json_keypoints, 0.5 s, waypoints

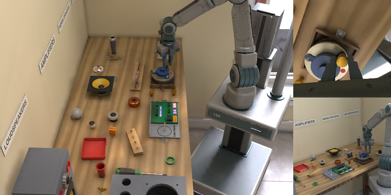R 86 -397 86, 0 0 -100, -86 51 0, 23. Base. Camera 1470 294 1153, -66 -39 -64, -51 86 0
{"arm": {"points": [86.4, -396.6, 205.5, 104.9, -408.0, 85.5, 67.8, -386.1, 85.5]}, "base": [0.0, 0.0, 0.000]}

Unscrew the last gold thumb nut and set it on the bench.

{"arm": {"points": [86.4, -396.5, 207.9, 95.8, -394.7, 87.9, 75.8, -398.2, 88.0]}, "base": [0.1, 0.0, 0.000]}
